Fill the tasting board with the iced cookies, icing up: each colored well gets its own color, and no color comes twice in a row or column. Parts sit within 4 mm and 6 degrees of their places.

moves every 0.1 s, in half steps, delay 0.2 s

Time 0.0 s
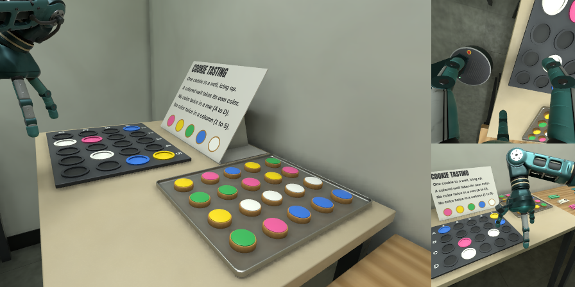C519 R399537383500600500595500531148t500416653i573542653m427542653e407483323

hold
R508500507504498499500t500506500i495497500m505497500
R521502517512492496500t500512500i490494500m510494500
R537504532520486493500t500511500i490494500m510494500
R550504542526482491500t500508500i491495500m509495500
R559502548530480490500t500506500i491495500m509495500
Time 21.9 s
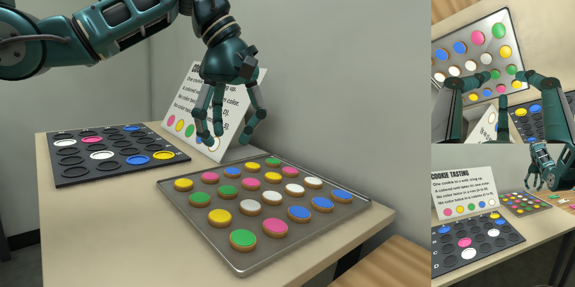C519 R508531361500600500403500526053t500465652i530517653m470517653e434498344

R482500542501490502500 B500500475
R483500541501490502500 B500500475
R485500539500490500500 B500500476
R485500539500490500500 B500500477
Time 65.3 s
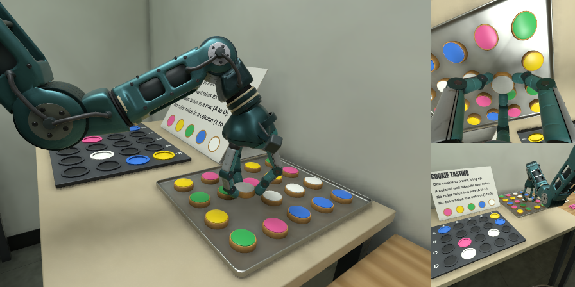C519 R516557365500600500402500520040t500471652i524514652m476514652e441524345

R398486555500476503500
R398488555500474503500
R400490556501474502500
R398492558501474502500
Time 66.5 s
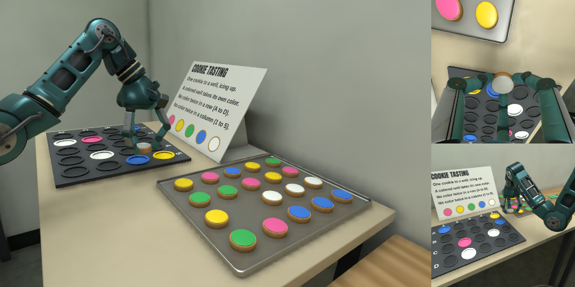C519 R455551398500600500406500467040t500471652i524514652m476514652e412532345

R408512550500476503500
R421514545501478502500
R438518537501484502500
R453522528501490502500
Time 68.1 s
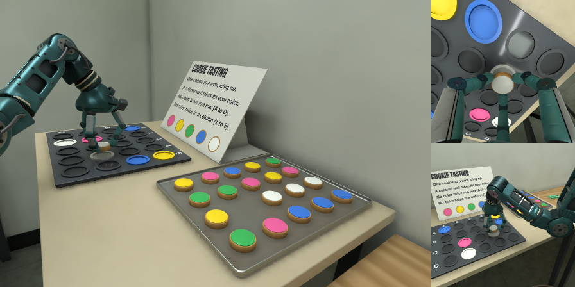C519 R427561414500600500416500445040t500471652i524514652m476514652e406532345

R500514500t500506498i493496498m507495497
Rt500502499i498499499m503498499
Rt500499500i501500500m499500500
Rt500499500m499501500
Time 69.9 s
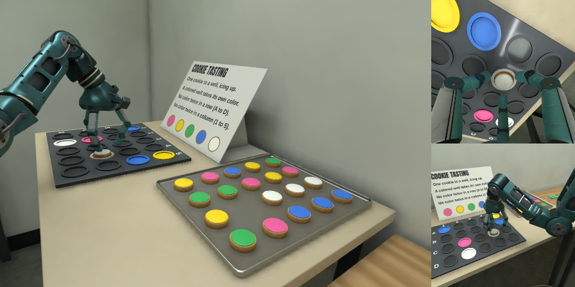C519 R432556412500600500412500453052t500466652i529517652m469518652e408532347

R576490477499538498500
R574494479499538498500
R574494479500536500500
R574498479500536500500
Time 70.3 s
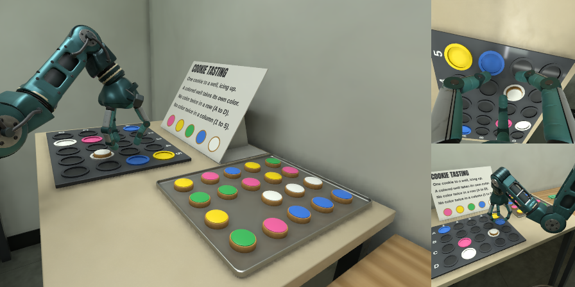C519 R447554408500600500402500478052t500466652i529517652m469518652e412531350

R576500477499538498500
R573502477499538498500
R573502477499538498500
R573502477499536498500
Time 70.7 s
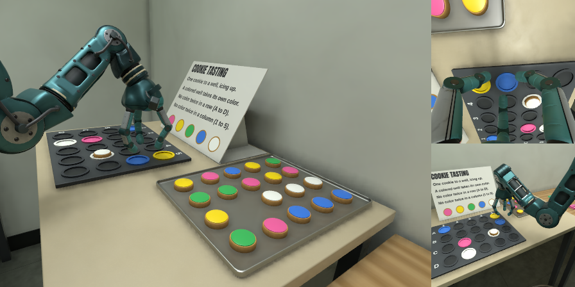C519 R463554403500600500400500504052t500466652i529517652m469518652e418529354

R574504479499536498500
R574506479500536500500
R576508477500538500500
R576508477500538497500
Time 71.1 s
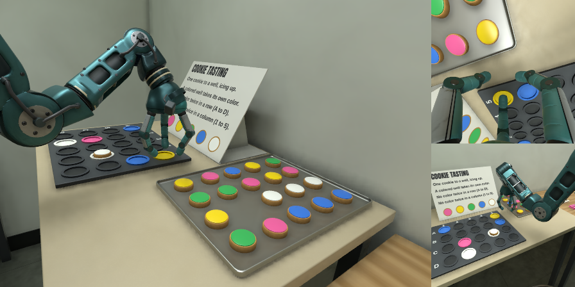C519 R478555399499600500405499530052t500466652i529517652m469518652e426526357

R573508477500536497500
R567510479499532498500
R559512482500530500500
R547512486500524500500
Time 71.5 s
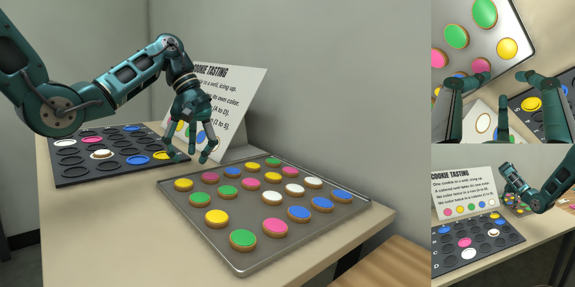C519 R493557394500600500415500553052t500466652i529517652m469518652e435522360

R537512489499520498500
R522512493499512498500
R514512495502508499500
hold
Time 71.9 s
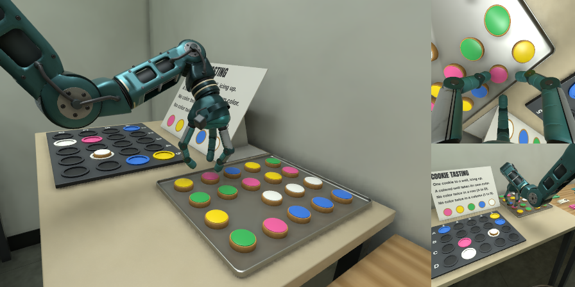C519 R501559392499600499424500565052t500466652i529517652m469518652e440519361

hold
hold
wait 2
R503516498
R504532495
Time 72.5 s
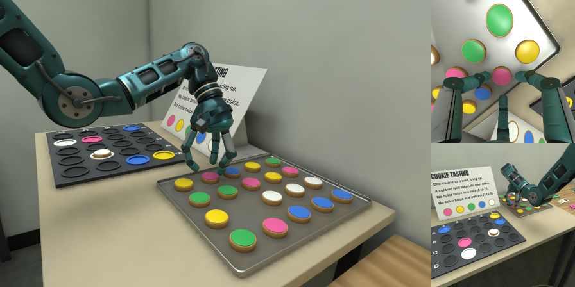C519 R502560392500600501425500566052t500466652i529517652m469518652e441519361

R504534495
R502522499t500502500i498499500m502499500
R500512500t500504500i497498500m504498500
hold
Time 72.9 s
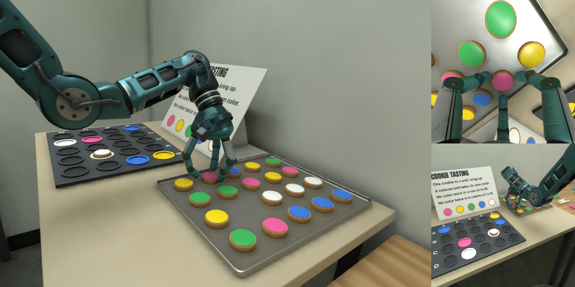C519 R502565391500600500425500566052t500466652i529517652m469518652e440520360

R500502500t500504500i497498500m504498500
R500502500t500500501i499500500m501500500
Rt500503499i495497498m505497498
R500498500t500506498i491495497m509495497
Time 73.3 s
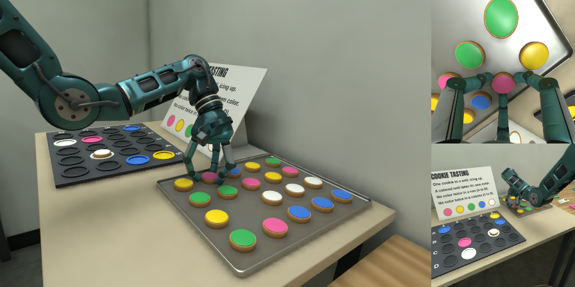C519 R502567391500600500425500566044t500470652i526515652m474515652e440520360

R500490500t500508497i490494496m510494496
R500478500
R500468500i491495497
R500464500
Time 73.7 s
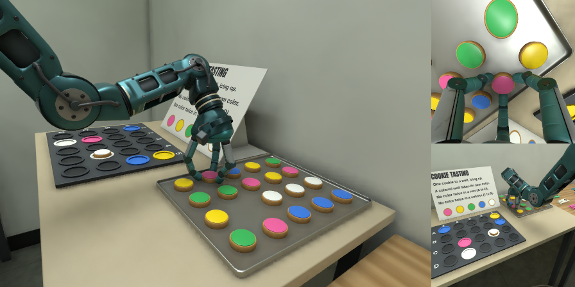C519 R502565391500600501425500566040t500472652i525514651m476514651e440520360

R500476500
hold
R500500500498500501500
R500500500
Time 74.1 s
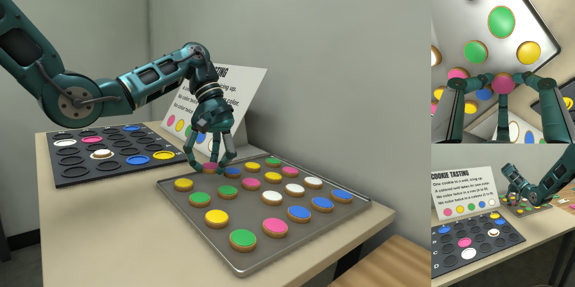C519 R502560391500600501425500566040t500472652i525514651m476514651e441519361

hold
R498498501
R491494504499496498500
R480488510499490498500
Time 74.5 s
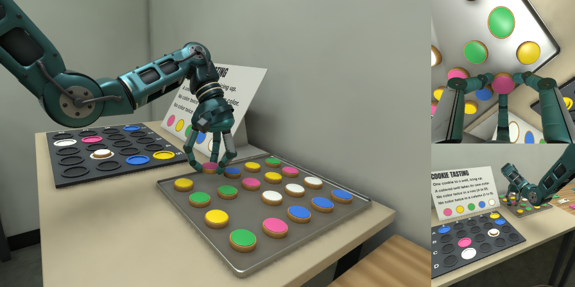C519 R502560391499600500425500566040t500472652i525514651m476514651e441519361

R461484522500482500500
R446484531500474500500
R429486539500468500500
R420486543500464500500
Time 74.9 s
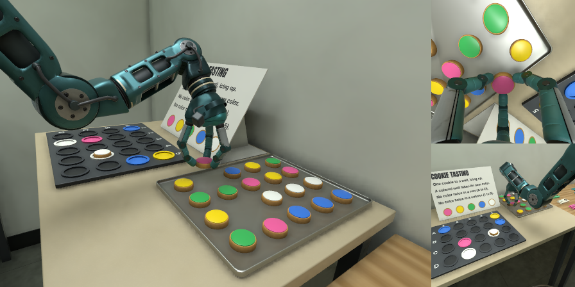C519 R495557395500600500418500557040t500472652i525514651m476514651e436521361

R415488547501462502500
R415492547501460502500
R415494547501460502500
R417494546498462501500
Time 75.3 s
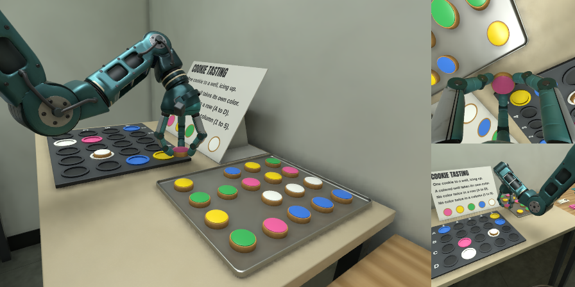C519 R478555404501600500406500533040t500472652i525514651m476514651e427524361

R415494547498462501500
R415496547501462502500
R415498547501460502500
R417498546501460502500
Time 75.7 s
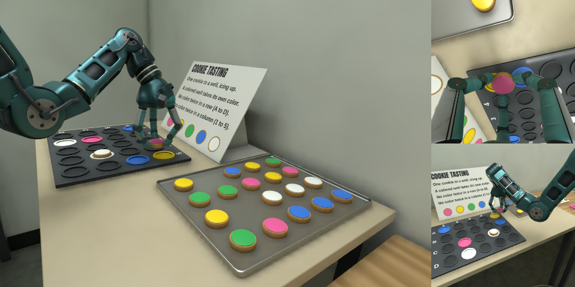C519 R461554414500600500400500506040t500472652i525514651m476514651e419526361

R415498547501462502500
R415500547501462502500
R415502547500462500500
R415504547500462500500
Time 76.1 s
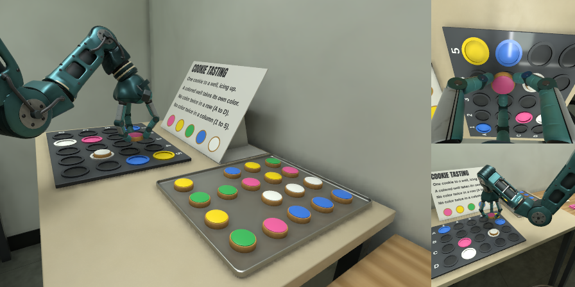C519 R443553423500600500402500479040t500472652i525514651m476514651e413526363

R415504547501462502500
R415506547501460502500
R417508546501460502500
R417512546501462502500
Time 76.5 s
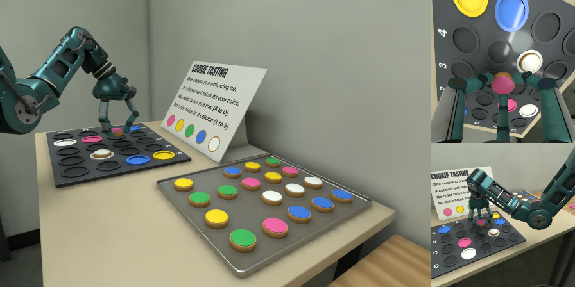C519 R426554433501600500412500453040t500472652i525514651m476514651e407526365

R424516543500466500500
R433520538500470500500
R447522530501474502500
R459526522501480502500
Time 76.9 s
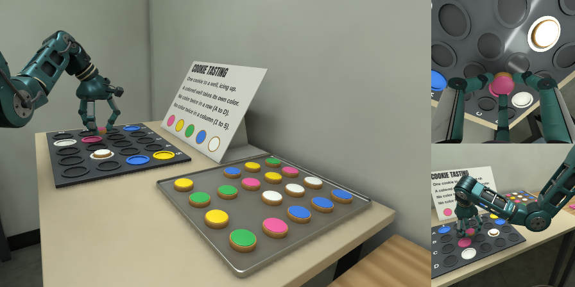C519 R410557441501600499426500432040t500472652i525514651m476514651e402524369

R477524513
R489518506501496502500i491494496m508495497
hold
R500504500
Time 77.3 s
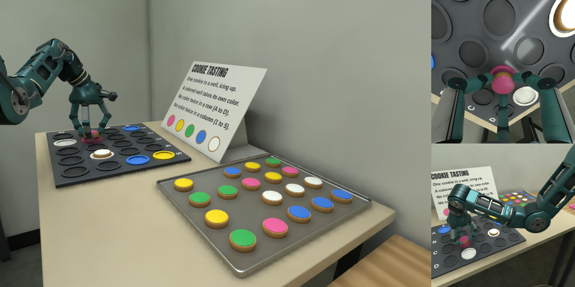C519 R404562444501600500433500426040t500472652i525514651m476514651e400524369

hold
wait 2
R503502500
R504504499
R504506499
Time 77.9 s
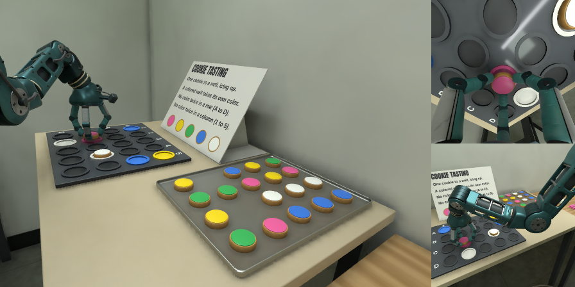C519 R404563445500600500433500426040t500472652i524514651m476514651e400524369

R502508499t500505499i493495498m506496498
Rt500502499i498498499m502499499
R500502500t500499500i501500500m499500500
Rt500499500m499501500
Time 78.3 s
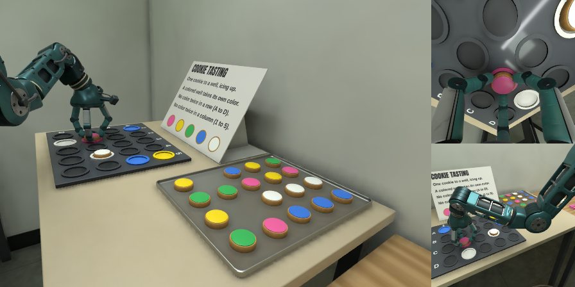C519 R405564444500600500433500426041t500471652i525514651m475514651e400524368

Rt500498500i501501500m499501500
hold
Rt500498500i502501500m498501500
R500496500
R500492500
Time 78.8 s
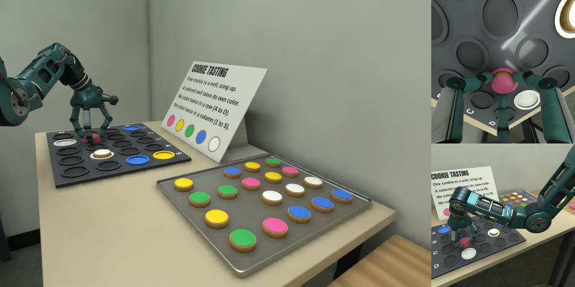C519 R405564445500600500433500426044t500469652i526515651m474515651e400524368

R500484500t500499500i501501500m498501500
R503476498t500498500i502501500
R516470488500506500500i502501501m498501501
R533466475500512500500
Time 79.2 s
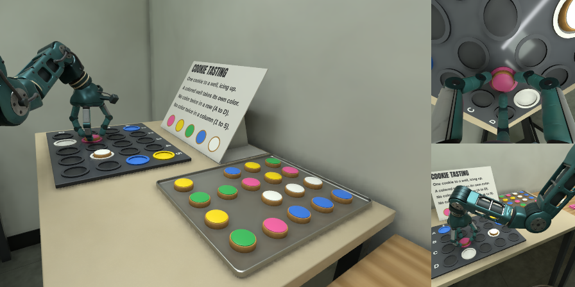C519 R405562444500600500433500426049t500467652i528516652m472516652e400524369

R558472454500522500500
R578478438499530498500
R589484429499534498500
R593488427500534500500
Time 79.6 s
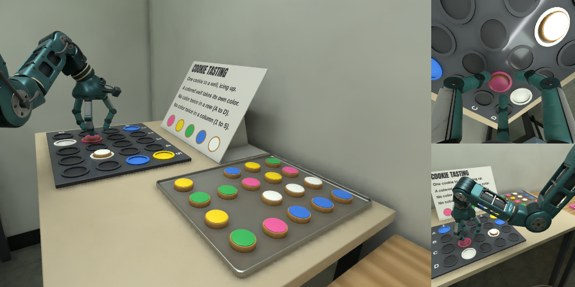C519 R411556440500600500427500431052t500466652i530517652m470517652e402525367

R593494427498534501500
R594498428497536500500
R594500428499536498500
R593500427499536498500
